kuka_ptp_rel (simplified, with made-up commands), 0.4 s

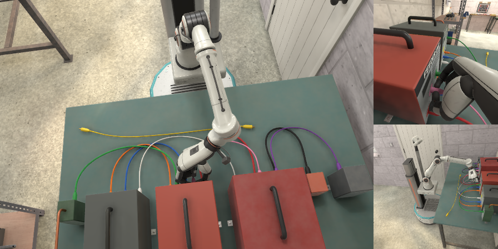R joints -6 29 76 -70 73 111, 813 -78 909, 53 -4 -85, -9 -100 0, 1, tips 22 50 154, 26 80 156, 9 64 89, -14 61 79, -31 60 72. Torso joints 310. Base. Camera 1035 -55 2021, -40 -1 -92, 13 99 -7

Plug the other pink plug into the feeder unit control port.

PTP_REL {A1 0.06, A2 -1.68, A3 2.63, A4 -0.12, A5 -0.81, A6 1.07}
GRIP(0.0)
